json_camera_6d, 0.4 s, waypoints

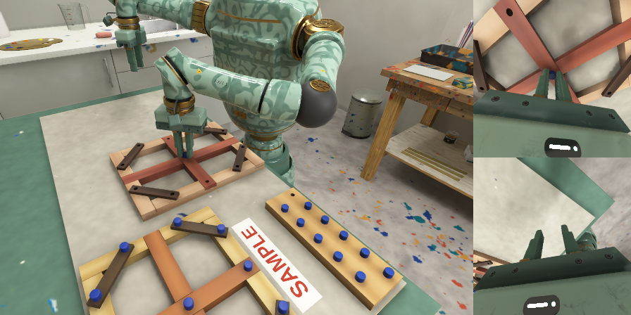R -342 -316 939, -2 80 60, 18 -59 79, 36. L -131 -14 694, -2 80 59, -98 -12 13, 13. Base. Camera 454, 1 -80 -60
{"right": {"position": [-0.342, -0.316, 0.939], "rotation": [-0.984, -0.122, 0.128, 0.175, -0.587, 0.790], "gripper": 0.036}, "left": {"position": [-0.131, -0.014, 0.694], "rotation": [-0.177, 0.581, -0.794, -0.984, -0.123, 0.130], "gripper": 0.013}, "base": [0.000, 0.000, 0.000]}

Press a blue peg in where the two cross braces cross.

{"right": {"position": [-0.342, -0.315, 0.938], "rotation": [-0.984, -0.121, 0.130, 0.176, -0.587, 0.790], "gripper": 0.036}, "left": {"position": [-0.131, -0.005, 0.702], "rotation": [-0.178, 0.585, -0.791, -0.984, -0.120, 0.132], "gripper": 0.000}, "base": [0.000, 0.000, 0.000]}
